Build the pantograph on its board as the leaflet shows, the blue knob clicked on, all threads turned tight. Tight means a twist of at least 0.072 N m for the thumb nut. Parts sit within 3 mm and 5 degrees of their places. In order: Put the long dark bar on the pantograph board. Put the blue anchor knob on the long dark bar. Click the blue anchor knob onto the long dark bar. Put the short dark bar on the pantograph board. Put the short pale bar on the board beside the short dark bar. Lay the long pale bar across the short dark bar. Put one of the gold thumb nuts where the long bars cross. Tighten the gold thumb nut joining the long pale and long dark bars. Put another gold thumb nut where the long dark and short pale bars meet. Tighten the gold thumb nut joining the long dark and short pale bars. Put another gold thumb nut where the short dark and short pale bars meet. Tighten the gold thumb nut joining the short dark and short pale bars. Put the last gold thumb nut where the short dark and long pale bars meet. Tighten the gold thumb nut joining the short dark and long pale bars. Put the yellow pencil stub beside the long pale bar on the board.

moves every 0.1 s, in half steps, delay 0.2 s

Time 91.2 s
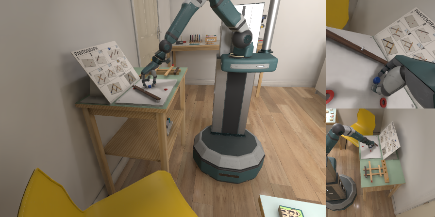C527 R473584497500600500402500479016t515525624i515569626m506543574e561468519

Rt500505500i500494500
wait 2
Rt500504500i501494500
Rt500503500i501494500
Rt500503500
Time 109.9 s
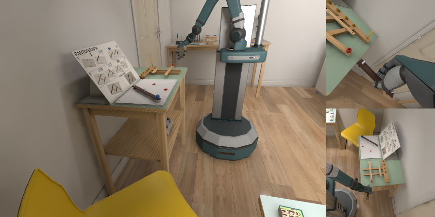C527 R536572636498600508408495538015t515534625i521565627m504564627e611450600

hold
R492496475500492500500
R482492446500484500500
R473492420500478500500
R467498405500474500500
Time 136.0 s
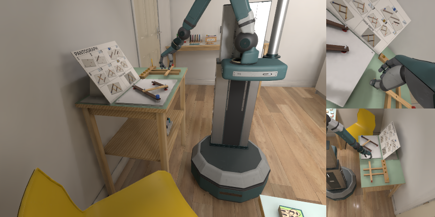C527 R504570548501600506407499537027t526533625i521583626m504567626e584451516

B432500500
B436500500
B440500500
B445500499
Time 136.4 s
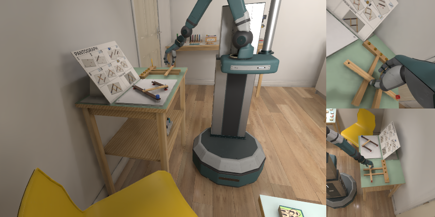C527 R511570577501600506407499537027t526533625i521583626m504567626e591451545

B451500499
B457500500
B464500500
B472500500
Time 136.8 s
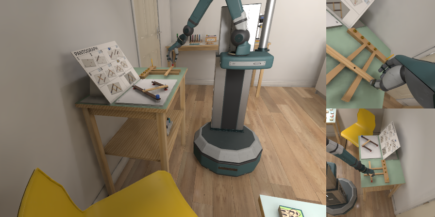C527 R517570599501600506407499538027t526533625i521583626m504567626e596451566

B481500500
B489500500
hold
hold
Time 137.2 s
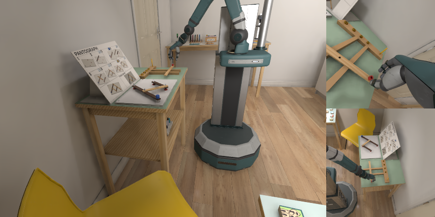C527 R519570610501600506407499538027t526533625i521583626m504567626e599451574

hold
hold
hold
hold
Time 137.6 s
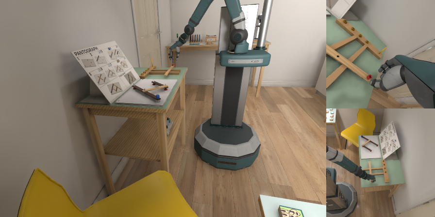C527 R519570610501600506407499538027t526533625i521583626m504567626e599451574

hold
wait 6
R492500478499498502500t490488500i500490500m500506500
R483498452496494505500
R475498427493492505500t491490499
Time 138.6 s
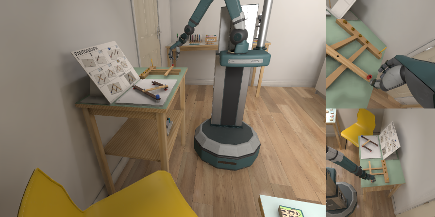C527 R519570610501600506407499537028t525532625i521583626m504567626e598451574

R470498413492490506500
R467498405492488506500
R465498401491488505500
R465500401488490505500
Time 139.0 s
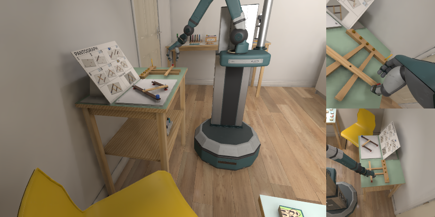C527 R514570594496600501405496531037t515521624i521573626m504573626e598451570

R465500401489490507500
R467504405491490505500
R470510413491490505500
R480526439493494502500
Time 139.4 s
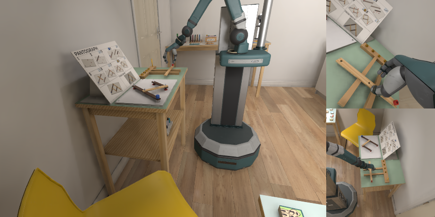C527 R507570574493600494403495524037t515521624i521573626m504573626e594452566

R490536468
R496526486
R499510494499500502500
hold
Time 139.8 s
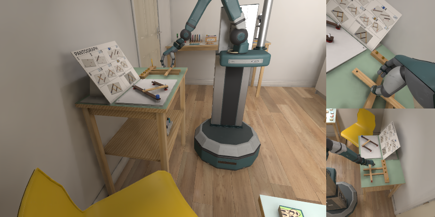C527 R503575564492599489402495520037t515521624i521573626m504573626e588454564

hold
hold
hold
hold
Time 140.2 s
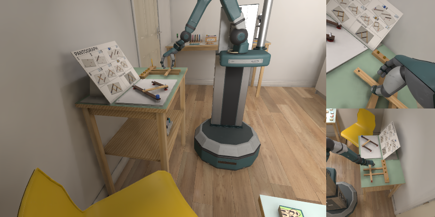C527 R503576564492599489402494521037t515521624i521573626m504573626e588454564

R500518500
R498536499
R498542499
R498536499
R500522500
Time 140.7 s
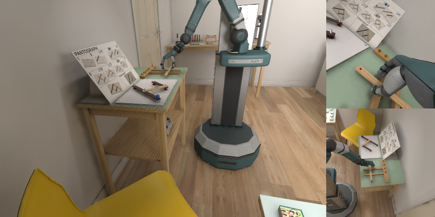C527 R503582563492599489402494520037t515521624i521573626m504573626e583457565

hold
hold
hold
Rt506505501i501500500m500496501
Rt506508500m500493498
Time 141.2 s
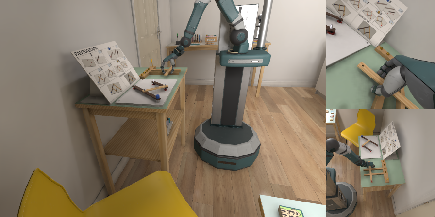C527 R503584563492599489402494520037t515521624i521573626m504573626e580458565

Rt506509500m500492498
Rt504510499m500492497
Rt503510499m500494499
Rt502510499m500494499
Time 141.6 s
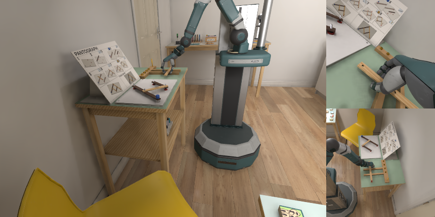C527 R503584563492599489402494520024t522530624i522573626m504565624e580458565

Rt502512498m500494499
Rt502513497m500494498
Rt502513496
Rt502513496i499500499
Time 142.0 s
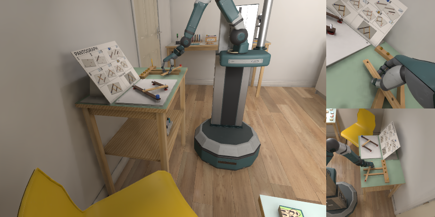C527 R503584563492599489402494520014t526539624i522574626m504562624e580458565

Rt501512496i499500499
Rt501512496
R500494500
R500470500
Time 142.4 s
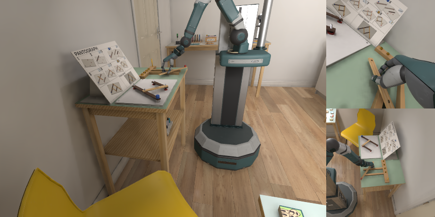C527 R503584563492599489402494520010t530545622i520577625m504562624e580458565

R499444504
R491436526502504501500
R482444553502510501500
R472468578503514503500
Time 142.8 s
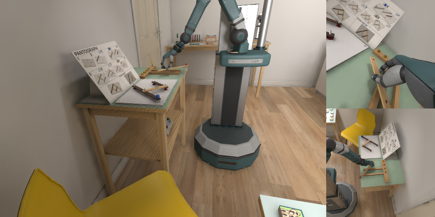C527 R502575566491599490403493522009t531546622i520578625m504562624e588454565

R465490596506514502500
R463502602506514502500
R465502598506514502500
R474502582505512504500
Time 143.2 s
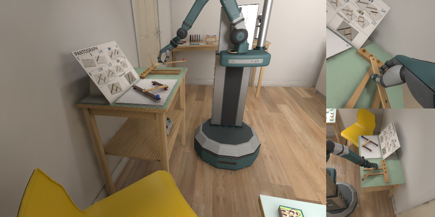C527 R495571584489599493405491531009t531546622i520578625m504562624e586455570

R481502564503508503500
R489500538
R497500516502502501500
R502498504502500501500
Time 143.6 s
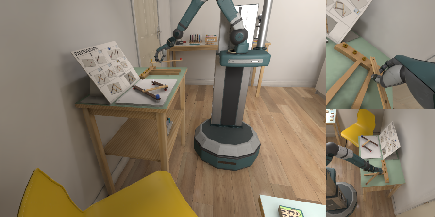C527 R490572597487599496408489537009t531546622i520578625m504562624e582458574

R502500501
hold
hold
hold
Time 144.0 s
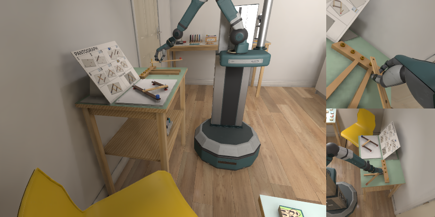C527 R490571597487599497408489537009t531546622i520578625m504562624e582458575

B502500500
B509500500
B520500500
B531500500
B540500500
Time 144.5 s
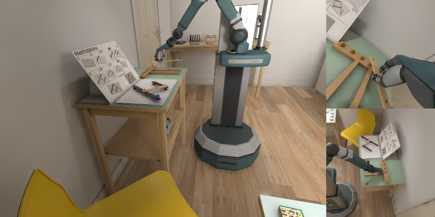C527 R489571594487599497408489537009t531546622i520578625m504562624e581458571

B548500500
B555500501
B561500501
B566500501
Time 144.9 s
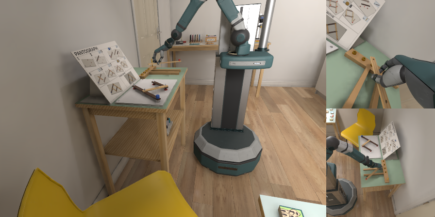C527 R485571578487599497408489537009t531546622i520578625m504562624e577458552

B569500500
B569500500
B568500500
B566500501
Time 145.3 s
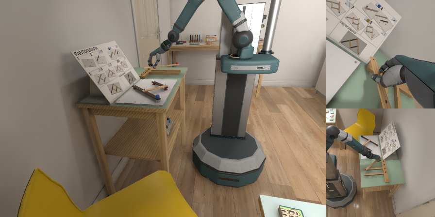C527 R478571550487599497408489537009t531546622i520578625m504562624e570458524

B562500501
B557500501
B550500500
B542500500
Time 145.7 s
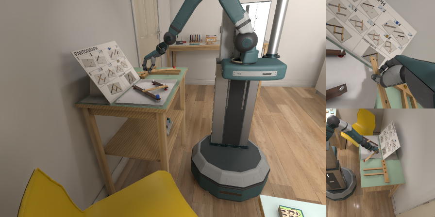C527 R472571523487599497408489537009t531546622i520578625m504562624e563458498

B533500500
B522500500
B512500500
hold
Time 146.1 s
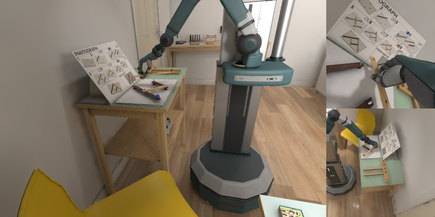C527 R468571506487599497408489537009t531546622i520578625m504562624e560458483

hold
hold
hold
hold
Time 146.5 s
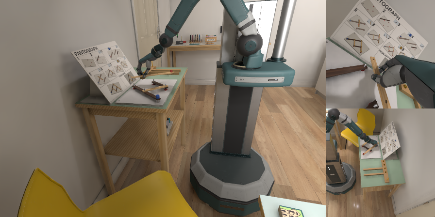C527 R467571505487599497408489537009t531546622i520578625m504562624e559458483

hold
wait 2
R501510496501498496500
R501522493502494494500
R500526490504494493500
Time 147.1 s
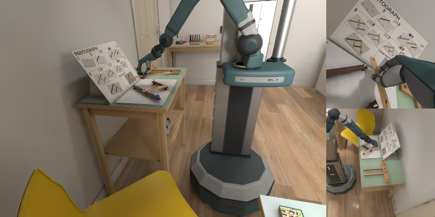C527 R467572504488599497407490536009t531546622i520578625m504562624e559458483

R502522491502494494500
R502512494501496496500
hold
hold
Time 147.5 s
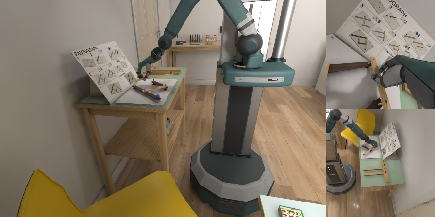C527 R468577503492600498405493532009t531546622i520578625m504562624e556460483

R500500500
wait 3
R500502500
R500504500
R500504500
R500504500
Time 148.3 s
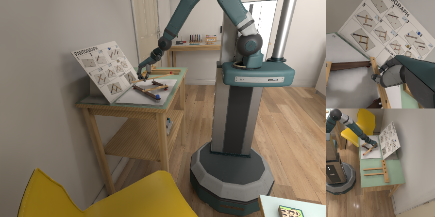C527 R468577503492600498405493532009t531546622i520578625m504562624e556460483

R500506500
R500506500
R500504500
R500502500
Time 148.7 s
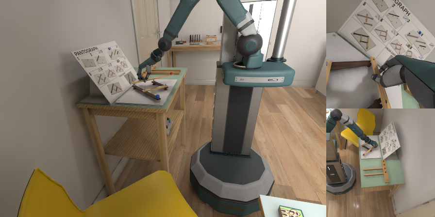C527 R468578503492600498405493532009t531546622i520578625m504562624e555461483

R500502500
hold
hold
hold
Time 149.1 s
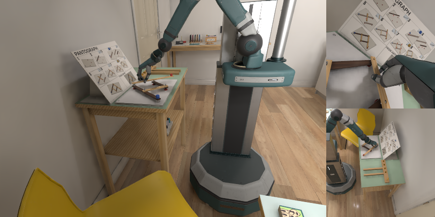C527 R468579503492600498405493532009t531546622i520578625m504561624e555461483

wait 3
R502506501
R502512501
R500514500
R500512500
R500508500
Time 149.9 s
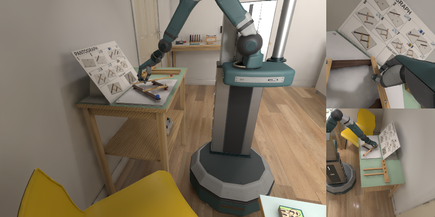C527 R468581503492600498405493532009t531546622i520578625m504561624e553462484

hold
hold
Rt499489503i500505500m500504499
Rt500488503i500508500
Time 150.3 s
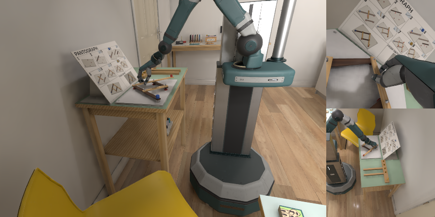C527 R468582503492600498405493532009t532546622i520578625m504561623e553462484

Rt500486503i500508500
Rt499489502i500504500m500505500
Rt496494501i500499500m500504502
Rt495499500i501497500m500502502
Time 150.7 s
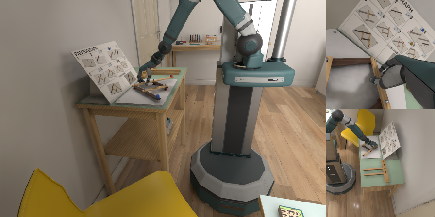C527 R468582503492600498405493532026t531534625i520586625m504565622e553462484

Rm501499501
Rt497502499m501499501
hold
Rt499501500m500500501
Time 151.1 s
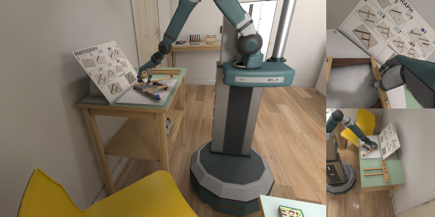C527 R468582503492600498405493532028t526532625i521583625m504567625e553462484

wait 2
R500480500
R500458500
R500446500
R500448500
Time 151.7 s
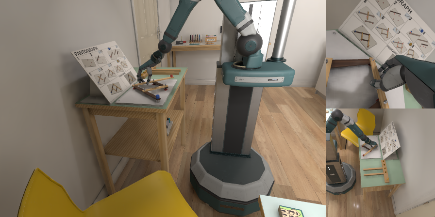C527 R468578503492600498405493532027t526533625i521583625m504567625e555460483

R500468500
hold
R500498500
hold
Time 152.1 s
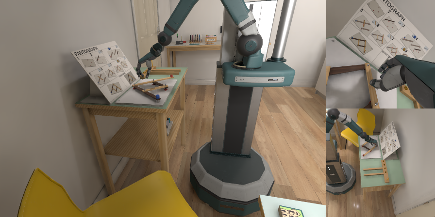C527 R468571503492600498405493532027t526533625i521583625m504567625e560457482

hold
hold
hold
Rt500499500i500501500
Rt498489502i499507501m500491494
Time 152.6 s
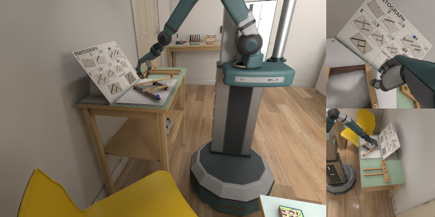C527 R468571503492600498405493532027t526533625i521583625m504567625e560457482

Rt494474502i496515501m501481478
Rt491462499i495519499m501479462
Rt491465496i495515497m501487460
Ri498508498m501495472
Ri498503499m501498486
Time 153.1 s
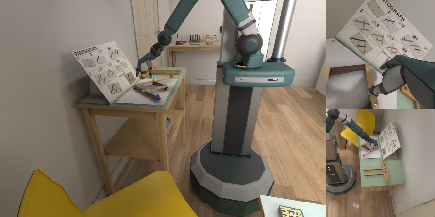C527 R468571503492600498405493532060t518499626i517602625m505545589e560457482

Rm500499494
Rt500498500m500499497
hold
B494500500
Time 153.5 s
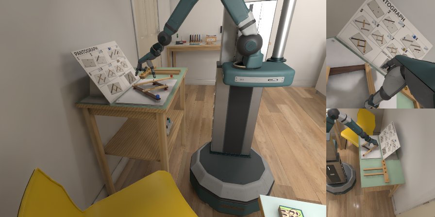C527 R468571503492600498405493532071t515488623i515605624m506544575e560457482

B483500499
B470500499
B459500498
B449500498
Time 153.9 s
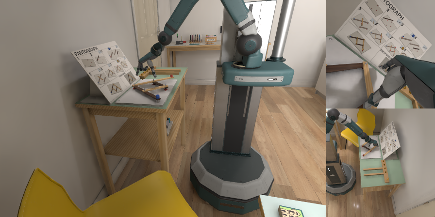C527 R469571509492600498405493532071t515488623i515605624m506543574e562457488

B441500498
B437500497
B435500497
B437500497
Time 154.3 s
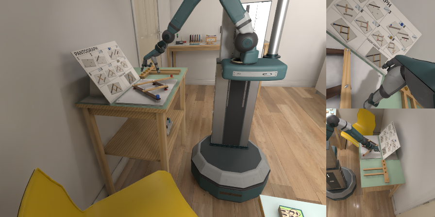C527 R475571534492600498406493532071t515488623i515605624m506543574e567457512

B440500498
B447500498
B456500498
B467500498
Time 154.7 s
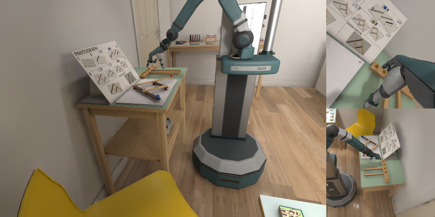C527 R482571559492600498406493533071t515488623i515605624m506543574e574457536

B480500499
B492500500
hold
hold
